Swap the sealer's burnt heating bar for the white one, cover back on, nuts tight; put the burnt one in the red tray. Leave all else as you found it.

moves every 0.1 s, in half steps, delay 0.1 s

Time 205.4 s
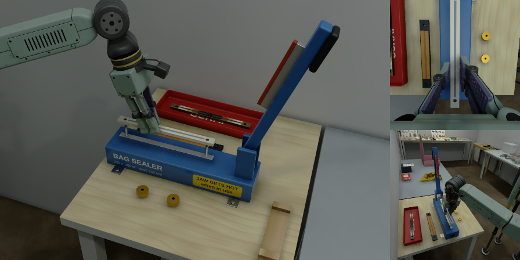C539 R486657438529595489466500406017e383619418

hold
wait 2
R500502497
R500504497
R500508500
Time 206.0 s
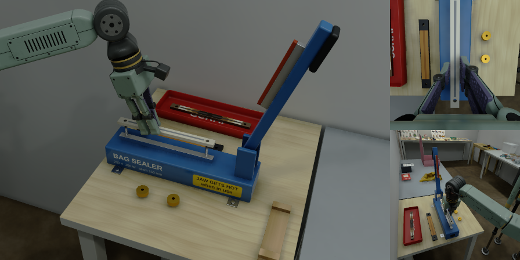C539 R486658437529595489466500406017e383619418

R500510500
R500512500
R500510500
R500510500
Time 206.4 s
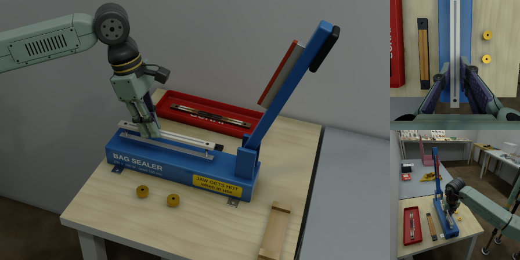C539 R486660437529595489466500406017e383620418

R500510500
R500510500
R500510500
R500512500
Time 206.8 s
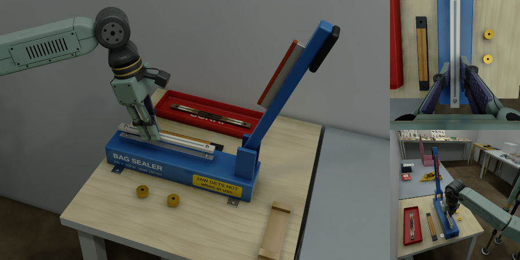C539 R486662437529595489466500406017e383621418

R500510500
R500510500
R500510500
R498512499
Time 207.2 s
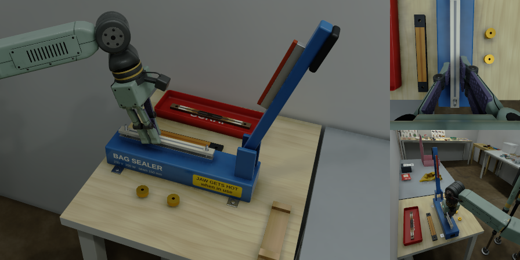C539 R486664437529595489466500406017e383623418

R498510499
R500510500
R500508500
hold
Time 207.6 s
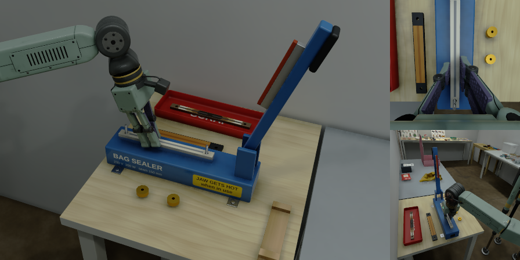C539 R486666437529595489466500406017e382623418

hold
R500500500
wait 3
R500502500500500500511
hold
R500504500
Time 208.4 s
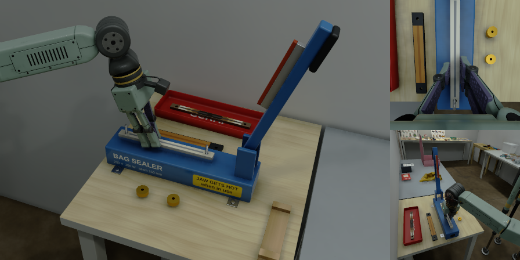C539 R485667437529595489466500406022e382624418

hold
hold
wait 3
R498492503500500500518
R495484504
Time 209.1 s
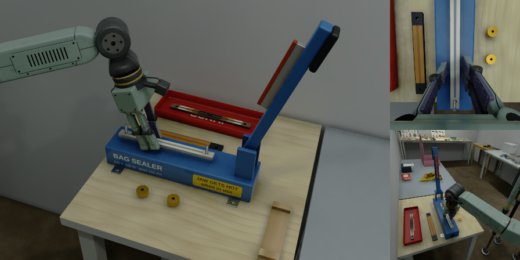C539 R485666437529595489466500406029e382624418

R492474504
R495472504502500501500
R510476517503500507500
R531482532505500511500
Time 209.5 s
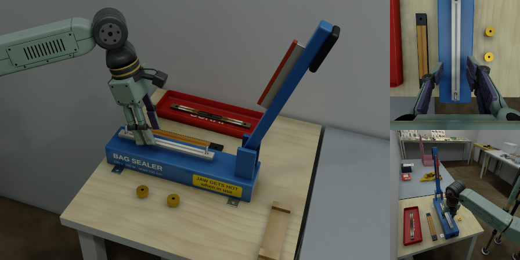C539 R485661439528596490466500406046e384620418

R552490551506500516500
R566500563507500517500
R567520564507500517500
R561542560507500517500
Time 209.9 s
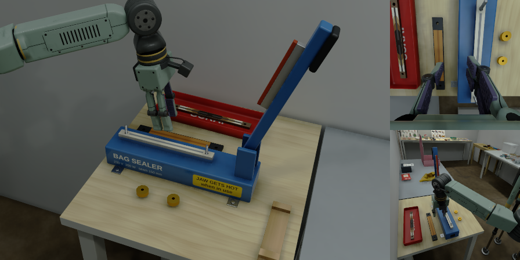C539 R497661451516598494466499406046e404614422

R542560544509500519500
R526570526509500519500
R509560511508500516500
R502542504506500512500
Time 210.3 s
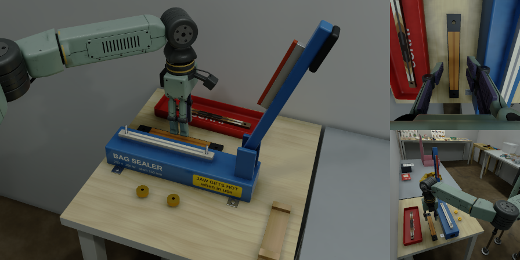C539 R504674457503600498466499406046e419616423

R500526503504500508500
R500518500
hold
R500502500
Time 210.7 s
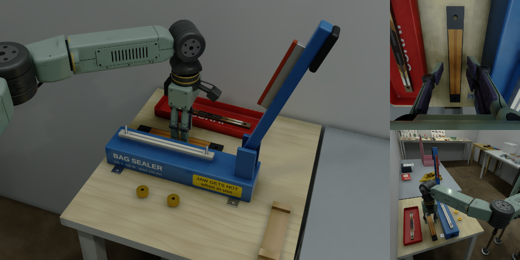C539 R504678457499600500466500406046e420617423

hold
hold
R500510500501500498493
R500520500
R498524499
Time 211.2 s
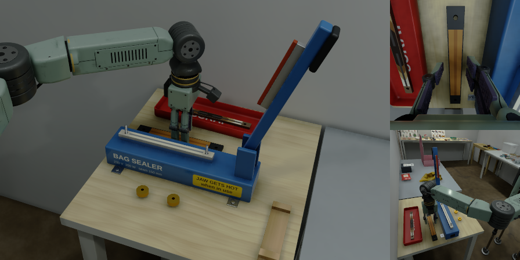C539 R504680458500600501466501406041e420618423

R500518497500500500480
R500510500
hold
R500500500
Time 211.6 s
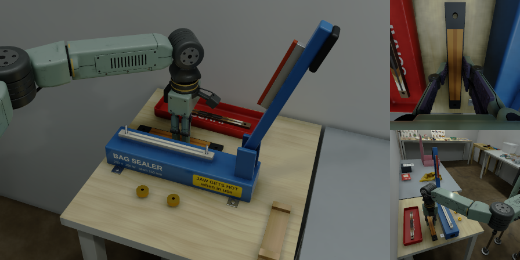C539 R504682458500600501466501406030e420619423

hold
hold
hold
R500492500
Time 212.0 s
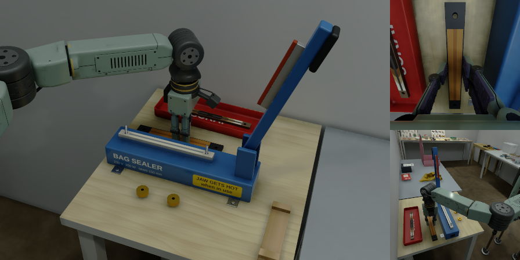C539 R504682457500600501466501406029e420619423

R500482500
R500466500
R499454494
R494430484
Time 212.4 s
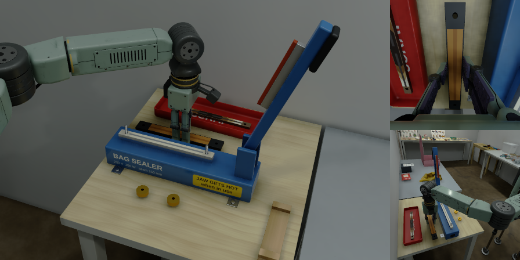C539 R504676457500600501466501406029e420616423

R490416469
R484418447
R479430429
R475448424
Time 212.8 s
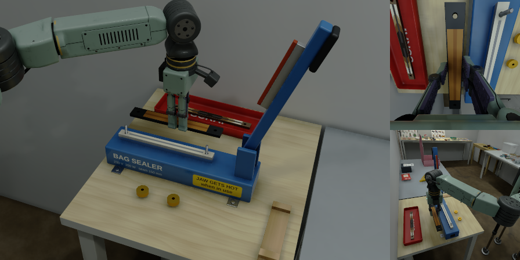C539 R500660447500600502466502406029e413607422

R477464425497500500500
R483482441
R489494460
R495506479
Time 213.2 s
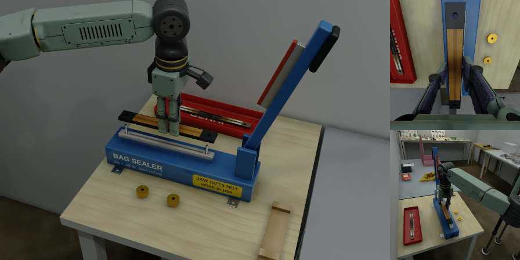C539 R496655434500600501466501406029e407604421

R499510492
R498510499
R500508500
hold
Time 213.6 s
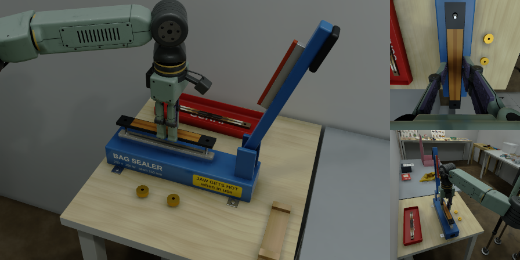C539 R496656433500600500466500406029e407605421

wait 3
R500500500
R500502500
R500506500
R500510500e500514503
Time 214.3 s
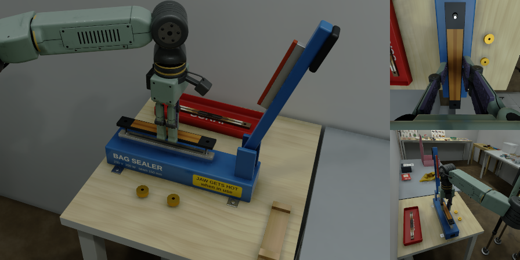C539 R496657433500600500466500406029e407605421

R500512500e500514503
R500512500
R500510500
R500510500
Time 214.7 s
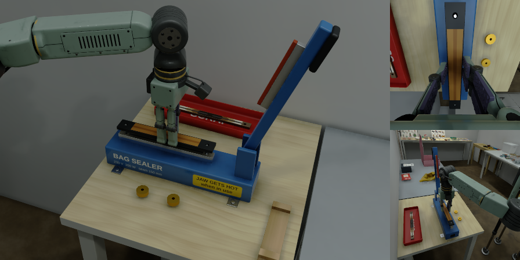C539 R496660433500600500465500406029e407607422

R500510500
R500512500
R500510500
R500512500
